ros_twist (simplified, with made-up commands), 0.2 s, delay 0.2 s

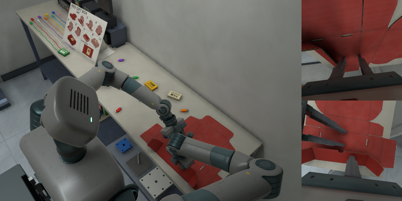R 491 -45 878, 23 0 -97, 0 -100 0, 0. L 573 10 859, 0 -66 -75, 100 0 0, 47. Base. Camera -40 -393 1988, 46 51 -73, 74 -67 1

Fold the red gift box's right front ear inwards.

right_twist: {linear: {x: -0.078, y: -0.122, z: -0.025}, angular: {x: 0.85, y: 0.53, z: 0.12}}
right_gripper: {position: 0.000}
left_twist: {linear: {x: 0.000, y: 0.000, z: 0.000}, angular: {x: 0.00, y: 0.00, z: 0.00}}
left_gripper: {position: 0.048}
cmd_vel: {linear: {x: 0.001, y: -0.001}, angular: {z: 0.00}}
